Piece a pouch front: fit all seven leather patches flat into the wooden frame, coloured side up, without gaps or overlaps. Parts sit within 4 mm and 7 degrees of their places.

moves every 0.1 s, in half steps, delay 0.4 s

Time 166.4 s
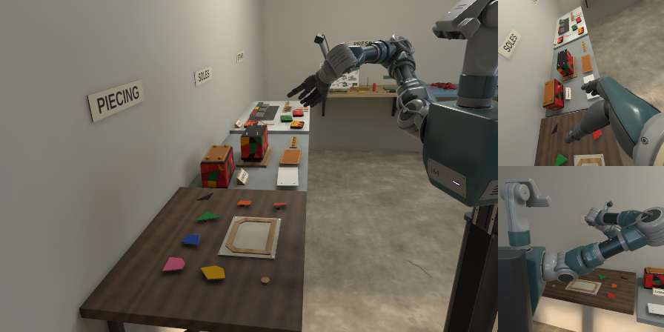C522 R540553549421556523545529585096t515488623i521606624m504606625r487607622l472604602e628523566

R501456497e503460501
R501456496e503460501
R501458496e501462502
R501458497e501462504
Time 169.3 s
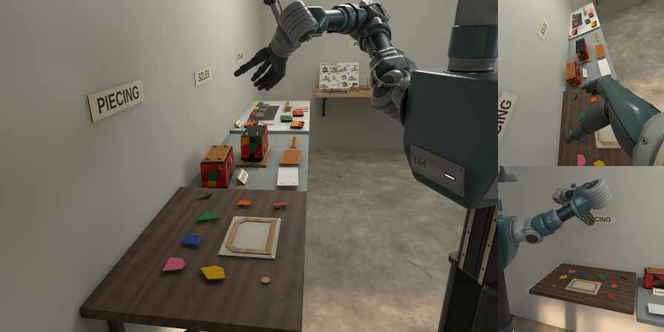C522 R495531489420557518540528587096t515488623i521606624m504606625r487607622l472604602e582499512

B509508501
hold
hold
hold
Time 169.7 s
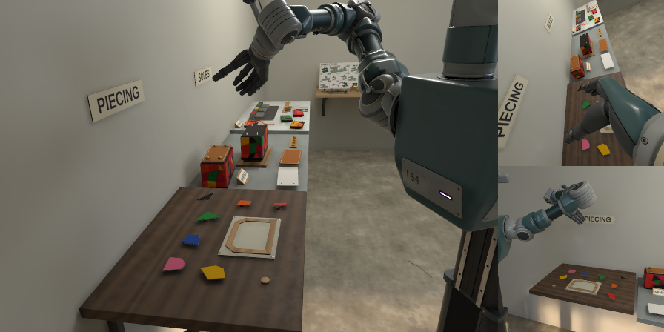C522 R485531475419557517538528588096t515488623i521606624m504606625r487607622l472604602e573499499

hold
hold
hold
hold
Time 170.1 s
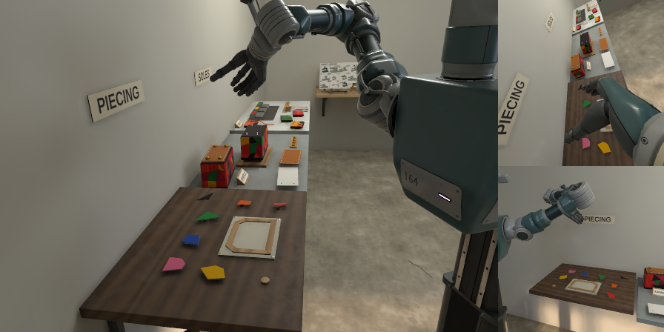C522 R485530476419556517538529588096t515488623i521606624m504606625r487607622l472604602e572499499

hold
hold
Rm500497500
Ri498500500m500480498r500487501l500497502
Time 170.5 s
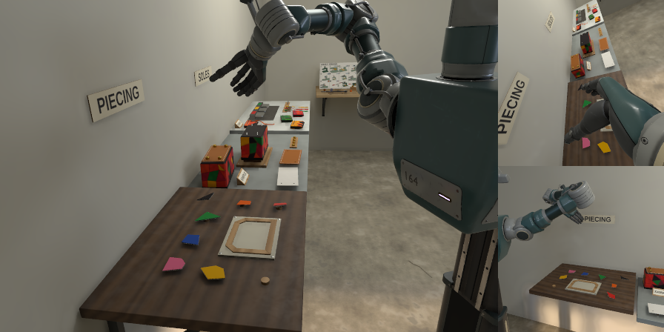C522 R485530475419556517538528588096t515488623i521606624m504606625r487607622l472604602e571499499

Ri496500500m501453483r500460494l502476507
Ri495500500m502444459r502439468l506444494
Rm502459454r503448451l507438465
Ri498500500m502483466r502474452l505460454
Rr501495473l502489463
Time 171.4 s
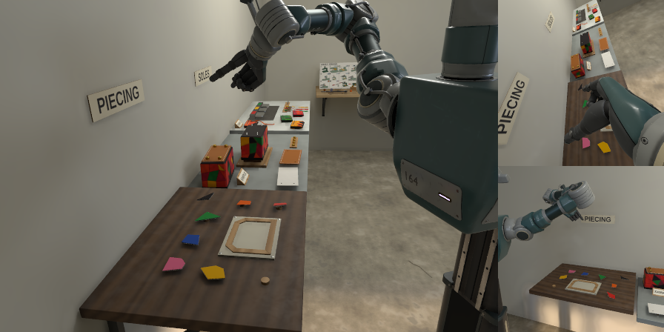C522 R485530475419556517538529588071t515488623i516605624m506543576r490540569l479537565e572499499

R496512489491498499500e499506503
R493520486484498497500l500501499e499504503
R488530479480496497500e499504503
R484536474473496495500e493510505
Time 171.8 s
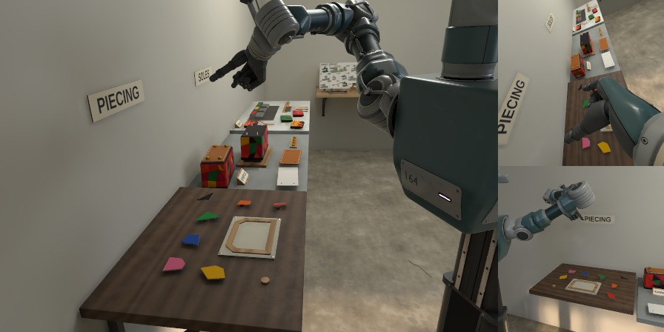C522 R485531474419557516538529588072t515488623i516605624m507543575r490540566l479538561e571499499

R484544466466496495500e491512505
R482546460459498493500e489512506
R481550452453500493500e489512506
R481550445445502494500e489514506
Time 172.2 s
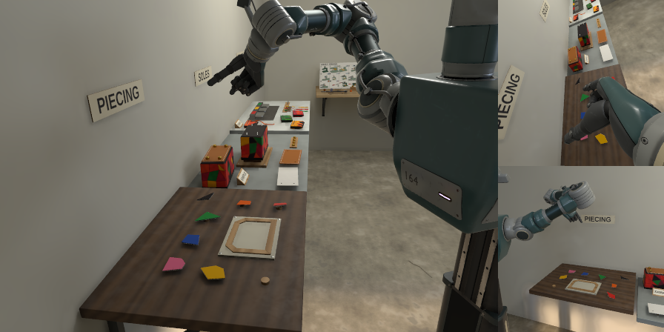C522 R483536471420560508537538585072t515488623i516605624m507543575r490540566l479539560e570500499

R478548438439506494500e487514507
R476542432434510494500e484516508
R473538429428514494500e484518508
R466528429424520495500e484520508
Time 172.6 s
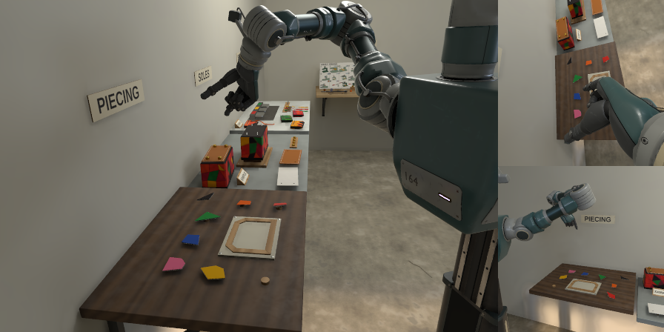C522 R478546463423563489539560570072t515488623i516605624m506543575r490540566l479539560e567501500

R461518433420528495500e484522508
R453506438415534494500e484524508
R442496451413542495500e482526509
R430490470411552495500e482526509
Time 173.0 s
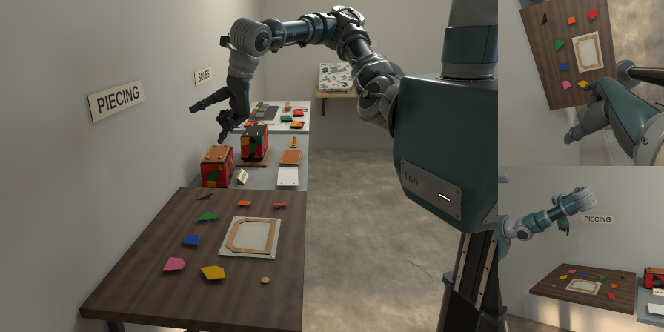C522 R473554448423555467546583531072t515488623i516605624m507543575r490540566l479539560e563504501

R419486493411562493500e482528509
R409490519412568491500e482530509
R405496549414576490500e482534509
R404508581416584490500e482536509
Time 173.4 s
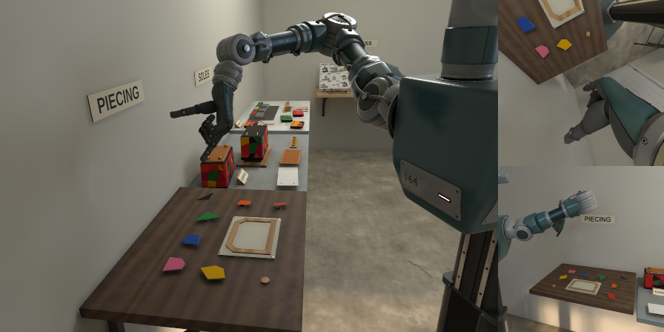C522 R462555437415536461549581468072t515488623i516605624m506543575r490540566l479539560e559508502

R408520605422586489500e482540509
R418528610437576497500e478554510
R432532596456562503500
R445540585472552504500
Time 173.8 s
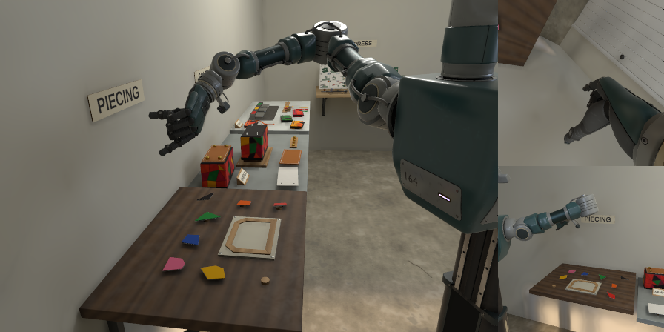C522 R442553444404526489521539410072t515488623i516606624m507543575r490540566l479539560e555513503

R456556579480546498500e479574507
R468574577486544490500e476580504
R480598575486544479500e479582501
R494618568487542471500
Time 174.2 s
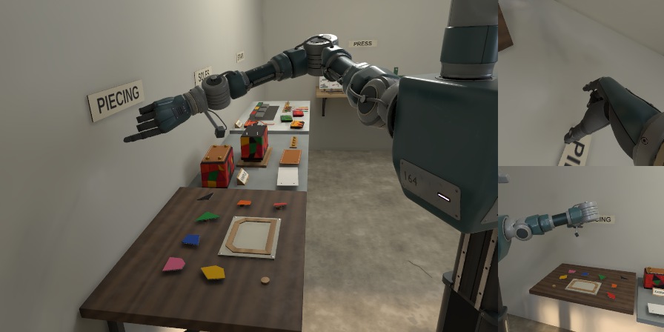C522 R426559467408531525474500403072t515488623i516606624m506543575r490540566l479539560e550523505

R510624552488534466500
R523626541490528459500
R531618540493522456500
R536602547497518455500
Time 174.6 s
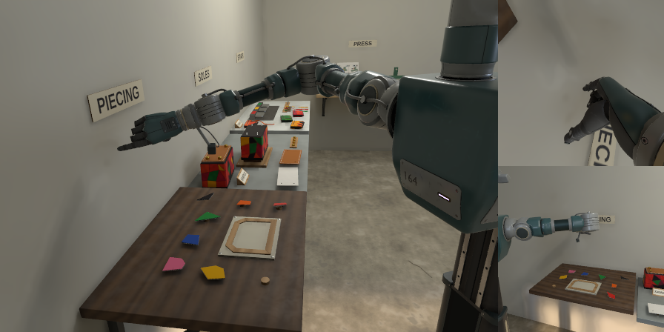C522 R420580485426545549442494418072t515488623i516606624m506543575r490540566l479539560e546539505

R539586550497512455500e488544489
R542574540494504453500e487544488
R544568523490496455500e486544486
R541556509486490460500
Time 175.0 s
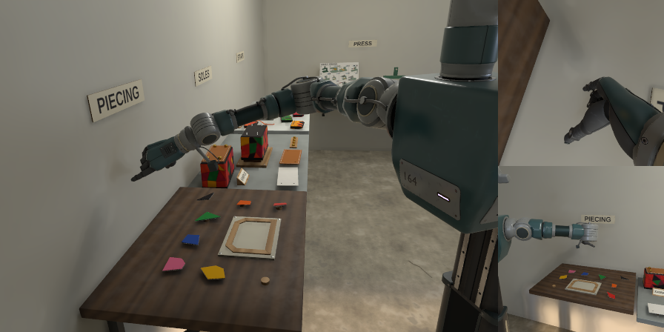C522 R425603494448565556431507428072t515488623i516606624m506543575r490540566l479539560e543550503

R540552494481484464500
R537540485479480471500
R534534475475476477500
R528524471474476482500
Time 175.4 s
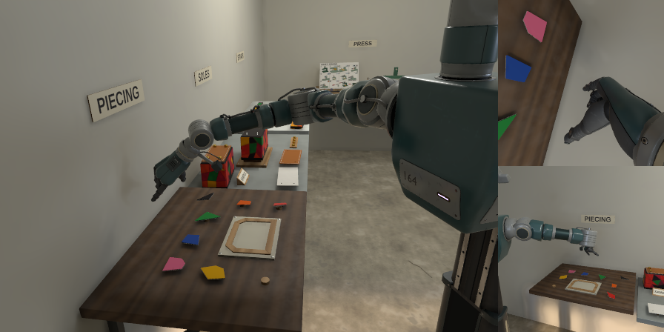C522 R434619501473580553435525429072t515488623i516606624m506543575r490540566l479539560e541558501

R523518469474476488500
R520512467476478492500
R516508469475480496500
R513502472478482497500e487516488
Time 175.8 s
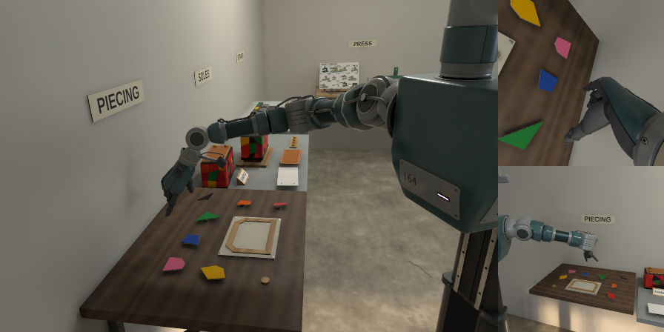C522 R441628498483592536451524416072t515488623i516606624m506543575r490540566l479539560e539563499

R510500475480484498500e488510489
R508498480485486501500
R507498483488490502500
R506498487492494501500
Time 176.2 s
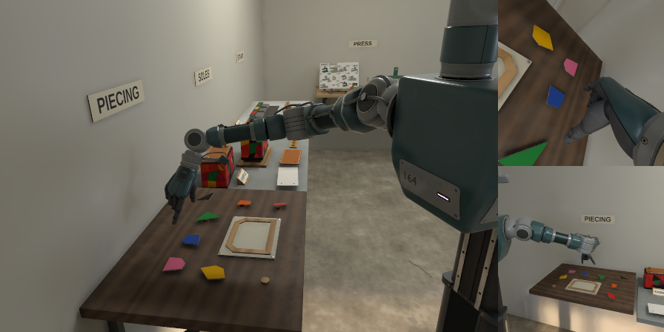C522 R445631490484598515467509406072t515488623i516606624m506543575r490540566l479539560e537567496

R506498494
R505498496498498501500
hold
hold
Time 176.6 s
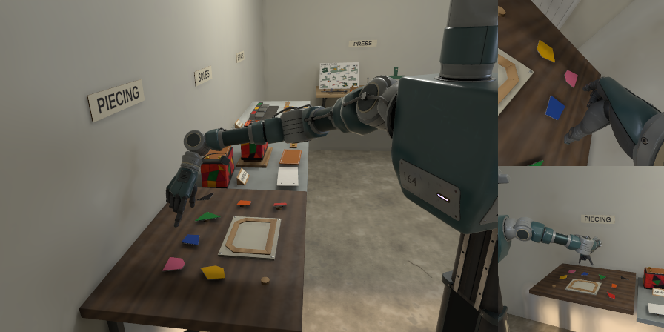C522 R445631486482598506475501403072t515488623i516606624m506543575r490540566l479539560e536568496

hold
hold
R505496496
hold
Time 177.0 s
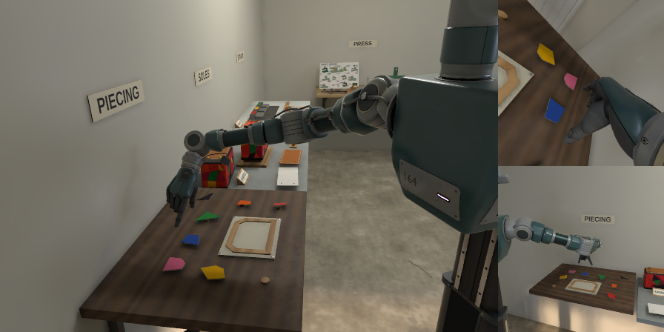C522 R446631486482598504476500403072t515488623i516606624m506543575r490540566l479539560e536569495

R506496498
hold
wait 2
R504516499t500505501i500495501
R503534497t500511501i500489501
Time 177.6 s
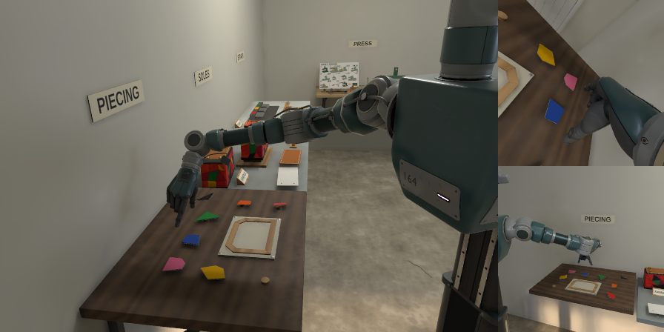C522 R446631486482598504476500403072t515488623i516606624m506543575r490540566l479539560e536568496

R503558497t500511501i500489501
R501566497t500511500i499487496
R503562497t500510495i499486488
R503544497t500512487i500489487
R504522499t500510485i500497492
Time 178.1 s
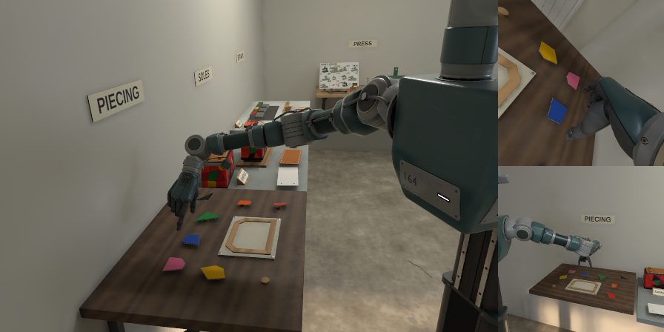C522 R446637486482598504476500403057t515497624i516595625m506543575r490540566l479539560e535572494

R504508499t499502494i500499495
Rt500502497i500500499
Rt500504498i500496499m500500499r500500499l500500499
Rt500502497i500499499r501500500l501500500
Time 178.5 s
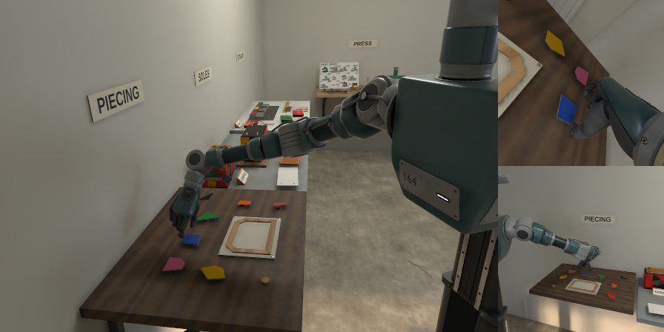C522 R446648486482598504476500403035t516513612i515581613m506543575r490540566l479539560e533577490

Rt500500498r500500501l501500500
Rr500500501l500500501
Rm500500501
hold
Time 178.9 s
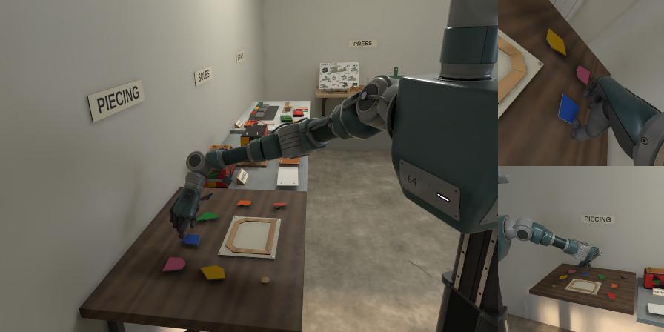C522 R446648486482598504476500403033t515514609i515580610m507543574r490540567l479539560e533577490

hold
R510502503500502500500
R515506505503504501500
R515518505
R509526501
R504528499
R503522497
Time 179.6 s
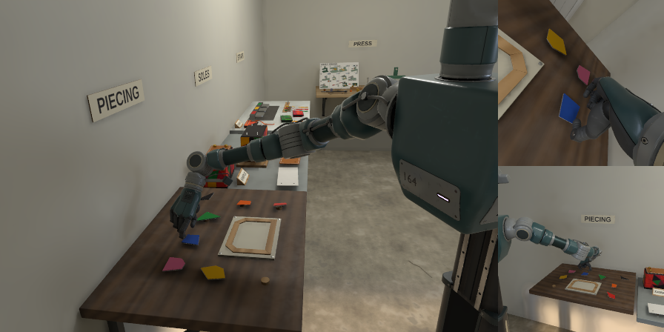C522 R447649487482598505474500403033t515514609i515580610m506543575r490540567l478539560e534577491

R504514499
R504506499
hold
hold
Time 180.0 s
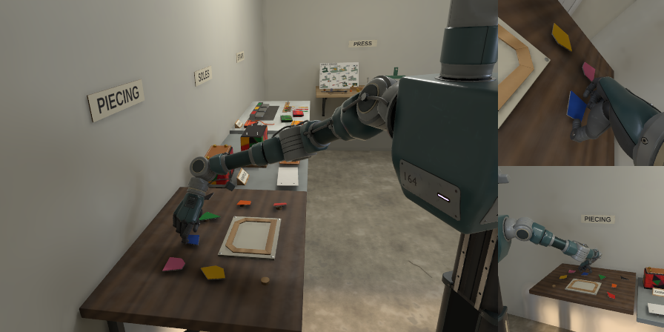C522 R448654487482598505474500403033t515514609i515580610m506543575r490540567l478539560e534580489

R503502497t501503497i501498497
Rt501505497i501496497
R501502497i501496498
R502500499t500505499i500495500
Rt500505500i500495500
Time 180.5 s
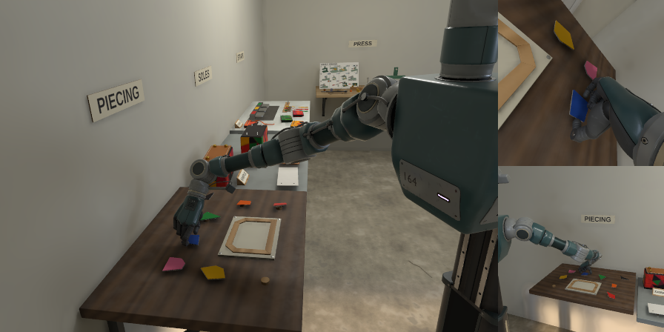C522 R448655487482598505474500403032t516514609i515579609m506543575r490540567l478539560e533580488

Rt500502500i500499500m500500499r500500499l500500499
Rt500503500i500497499m500500497r500500497l501500497
hold
Rm500500497r500500497
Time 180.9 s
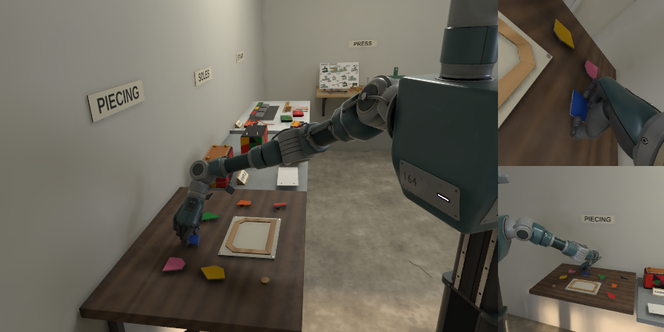C522 R448656487482598505474500403026t516518606i516576608m506543575r490540567l478539560e533581488

Rt501503499m500500497r500500497l500500498
hold
Rm500500497r500500497l500500498
R503500497e495514487
Rm500500497r500501498l500501498e496522482
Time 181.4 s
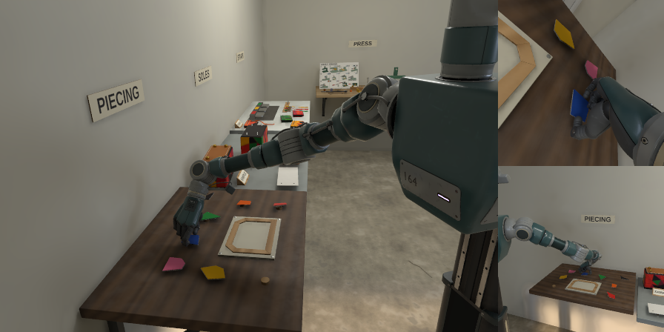C522 R448656487482598505474501403026t516518607i516576608m507543570r490540562l479539556e533581488

Re497524480
R504500499e496522482
R504498499e495516487
R504496499e499510492
R508490499500506500500
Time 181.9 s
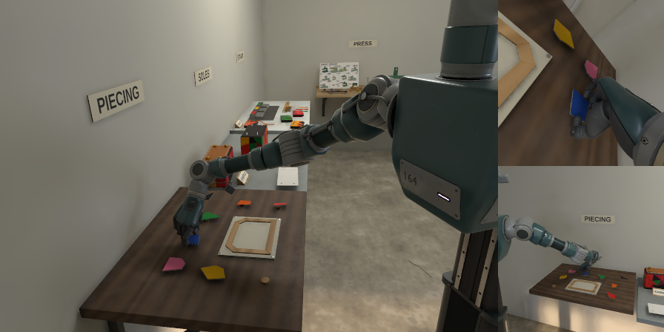C522 R448656487482598505474500403026t517519606i516576608m507544567r490541560l479540554e533584486

R513484500500512500500
R520482503500524500500
R527484505500536500500
R537486508500550500500
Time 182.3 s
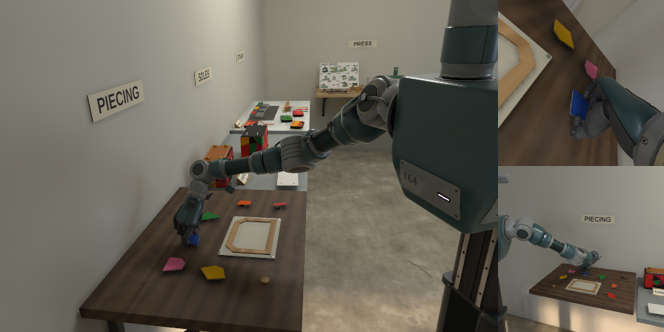C522 R448656487482598505473500404026t517519606i516576608m507543566r490541559l478540554e535586485

R543486508500562500500
R552488509500574500500e602492530
R558488509500584500500e608522504
R562492512500588500500e606552475
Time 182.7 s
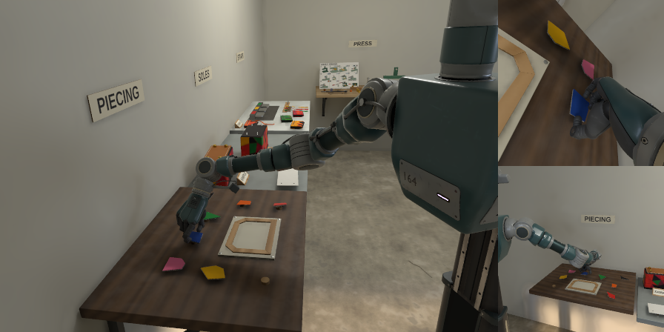C522 R452653488484598509455501411026t517519606i516576608m507543566r490541559l478540554e547585492

R560490515500590500500e592560461
R560492515500592500500e576568445
R563494516500596500500e561576427
R564496518502600499500
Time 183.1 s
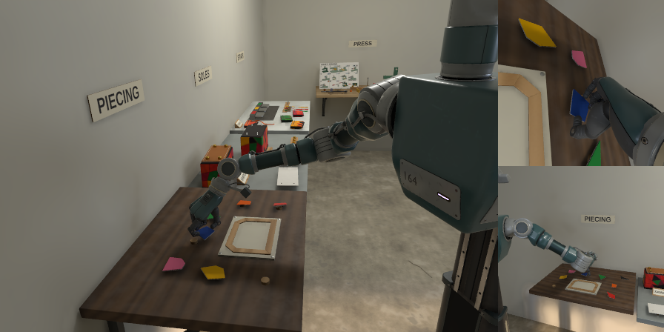C522 R462651491490598516416500445026t517519606i516576608m507543566r490541559l478540554e568587494

R564498518501600497500
R563500516499598498500
R563502516499598498500
R563504516501598497500t499502500m500501500r500501499
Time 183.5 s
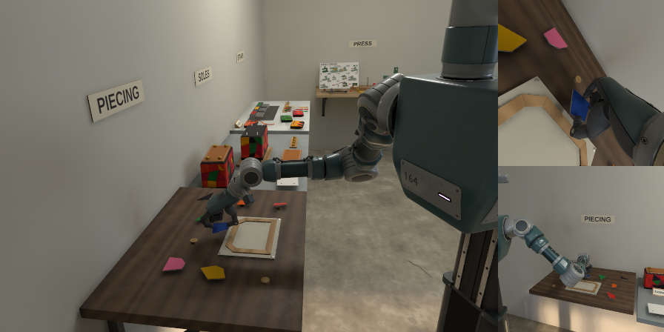C522 R475649495501598518400499507026t517519606i516576608m507543566r490541559l478540554e582602480

R562504514501598497500
R558506513499592496500e460530446
R553506511499582496500e458522460
R546508509499570496500t500503499e460516470
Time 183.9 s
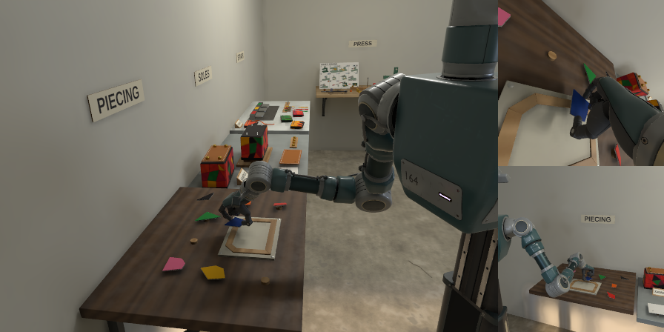C522 R490648500512598512434499575026t517519606i516576608m507544566r490541559l478540554e582614463

R538510506499558496500t500503499i500498500
R527510503499544498500t501500500i500499501m500499508r500498507l500499506
R515508499499524498500t501502501i501496501
Rt501503500i500495500
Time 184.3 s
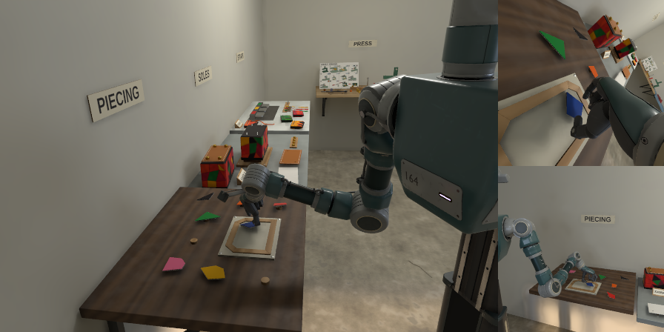C522 R500649503517598504481499598023t516520607i517573607m507544566r490542559l478540554e576619453

Rt501504500i501495500
R502498499500500500500t500504500i500495500
Rt500503500i500495500
Ri500495500
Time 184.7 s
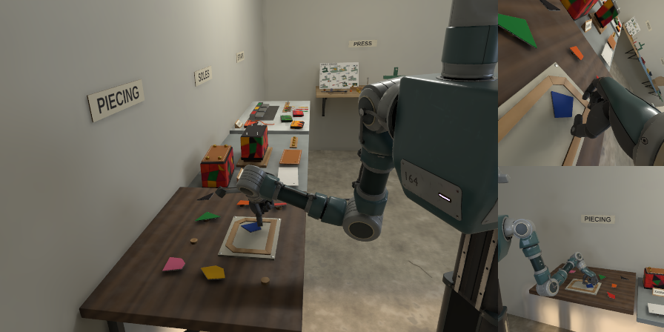C522 R505651503518598499507500600020t517522607i517570608m507543573r490540565l478539559e572620450

R501500497t501503500i501495500
Rt501503500i501495500
Rt500495500i499509500
Rt499488500i498516499
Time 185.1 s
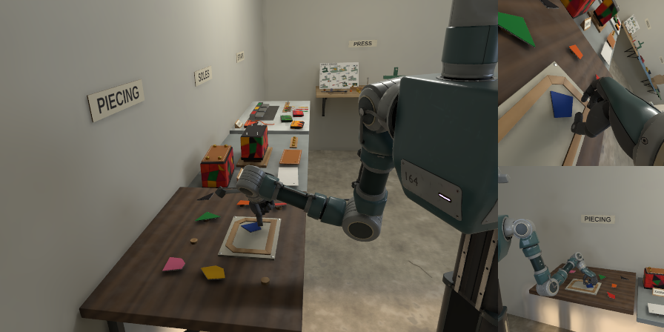C522 R505651504518598499507500600012t517527606i518564608m507543574r490540566l478539559e572620451

Rt498488502i497519502
Rt498490502
hold
hold
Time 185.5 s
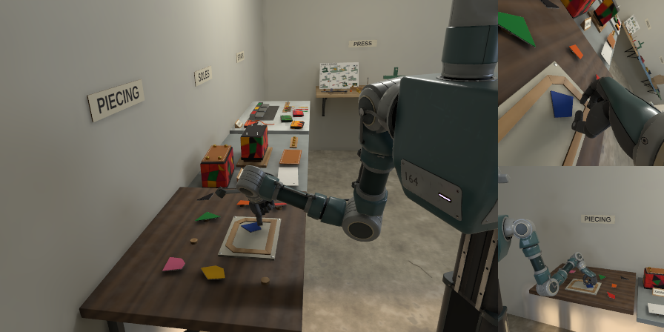C522 R505651503518598499507500600012t518527606i518565608m507543574r490540566l478539559e572620450

hold
hold
hold
R501496497
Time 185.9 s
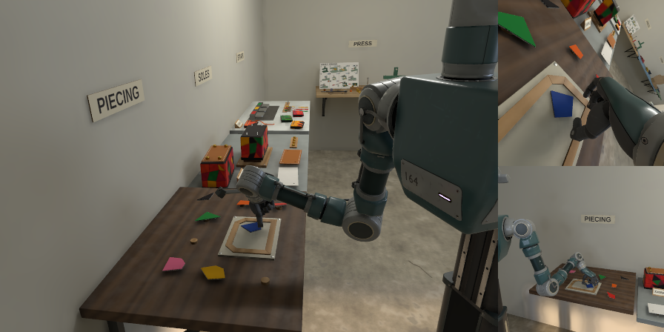C522 R505651503518598499507500600033t515514608i515580610m507543574r490540566l478539559e572620450

R501494497
R502494499
R502494499
R502494499
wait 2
